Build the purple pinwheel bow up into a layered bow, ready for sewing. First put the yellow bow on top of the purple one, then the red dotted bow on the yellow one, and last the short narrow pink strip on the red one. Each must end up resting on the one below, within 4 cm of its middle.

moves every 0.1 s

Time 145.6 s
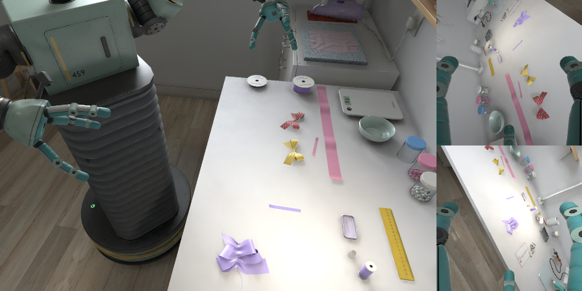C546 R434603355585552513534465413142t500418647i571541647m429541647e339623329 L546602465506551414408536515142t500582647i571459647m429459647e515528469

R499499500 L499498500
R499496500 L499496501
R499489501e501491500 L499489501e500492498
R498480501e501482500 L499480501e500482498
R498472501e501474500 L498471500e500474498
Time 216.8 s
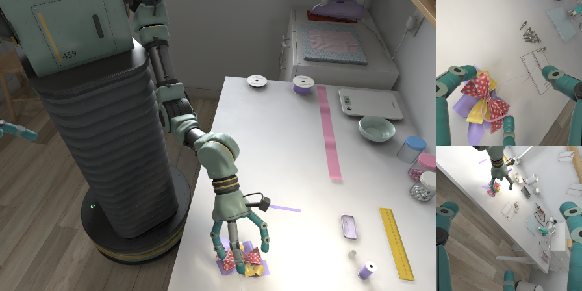C546 R407588330583552480499465406142t500418647i571541647m429541647e306604342 L512658316522568430487431429100t500558647i550471647m450471646e467639417

L496457516
L493449526
L490447534
L489453538e510503508
L489461537e506503507
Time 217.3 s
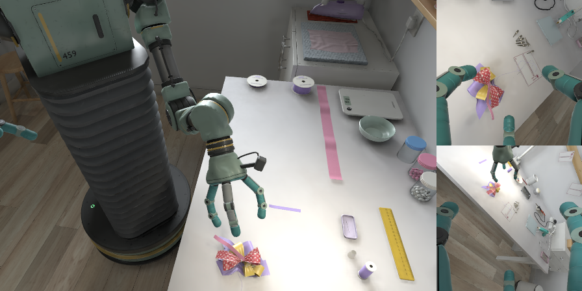C546 R407588330583552480499465406142t500418647i571541647m429541647e306604342 L509638328522568430486431429100t500558647i550471647m450471646e471640420

L490472530
L493480522
L496489513
hold
hold
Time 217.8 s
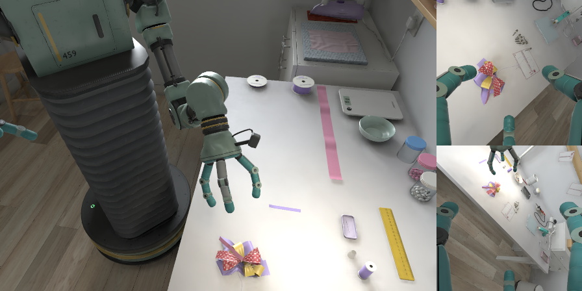C546 R407588330583552480499465406142t500418647i571541647m429541647e306604342 L507632335522568430486431429100t500558647i550471647m450471646e473641422

hold
hold
Le508498502
Le515498506
Lt500495500i498501500m503502500e518497508
L500503501499495502500t500487500i490505500m510506500
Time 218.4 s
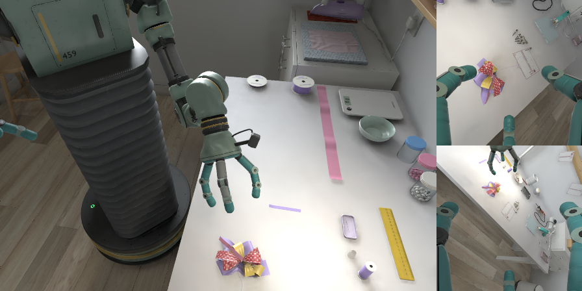C546 R407588330583552480499465406142t500418647i571541647m429541647e306604342 L506632335522568430486431429099t500557647i550471647m450471646e477640424

L499509500498490504500m511506500
L496514499497485505500i490506500m511506500
L496515498497481506500t500492500i490506500m510506500
L496514498497479506500t500489500i490506500m510506500
L497514498496478506500t500488500i489506500m510506500
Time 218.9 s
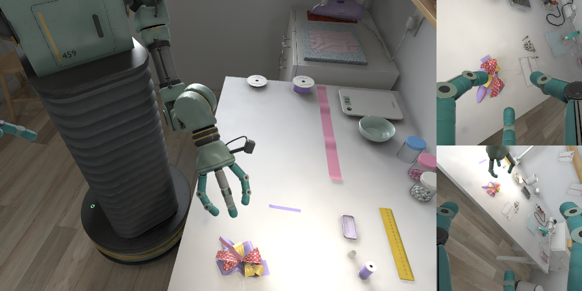C546 R406588330583552480499465406142t500418647i571541647m429541647e305604342 L506637334532568434507428430065t500541647i535479647m465480647e468643423

L497513499496478506500t500487500i489506500m510506500e470504493
L497513499495479505500t500487500i489507500m510506500e472503493
L497512498495479505500t500488500i489507500m510506500e479501495
L497513498495479505500t500494500i495503500m504503500e485500496
L497512498495478505500t500496500i495503500m504503500e492499497
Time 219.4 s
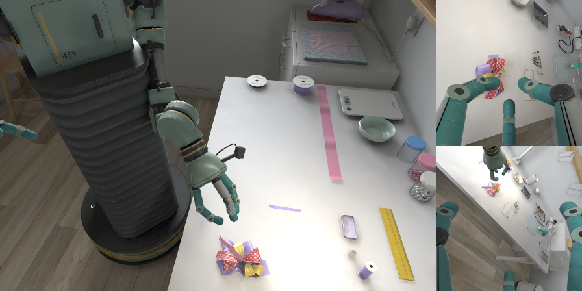C546 R406588330583552480499465406142t500418647i571541647m429541647e306604342 L505644333548567443536426444031t500522647i521488647m479488647e457645421

L497513498495478505500t500497499i496502498m503502499e496499497
L497513498494478505500t500493497i492505496m507504497e498498497
L497514497494479504500t500500499i499500500m502501500e499497496
L496515497494479504500t500502501e501496495
L496517497494480504500i503498502e502496495
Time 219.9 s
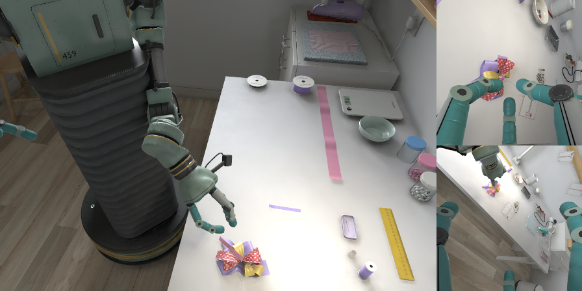C546 R407588330583552480499465406142t500418647i571541647m429541647e306604342 L504650332559566454555425463023t500520646i517490646m482490646e456644420

L498518499495487502500e503499500
L500519501497497501500
L500520502498506499500
L500521502498510499500e514511520
L500522502498512498500e522511523
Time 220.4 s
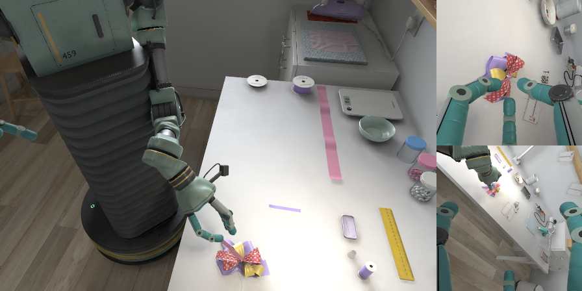C546 R406588330583552480499465406142t500418647i571541647m429541647e306604342 L503660331560564453557424469026t500521647i518489647m482490646e458646424

L501522503498513498500e523510524
L501522502498512499500e521508522
L500520502498511499500e516506518
L500516502
L500513502499505500500
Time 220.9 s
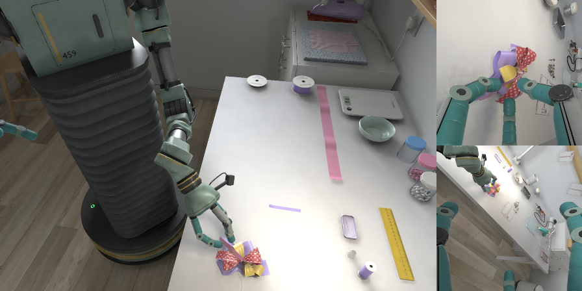C546 R407588330583552480499465406142t500418647i571541647m429541647e306604342 L503669331554562443550422463026t500521647i518489647m482490646e466650433

L500510501
L501509501500501500500
L500508501e502500500
L500506501e505499501
L500504502e506499500
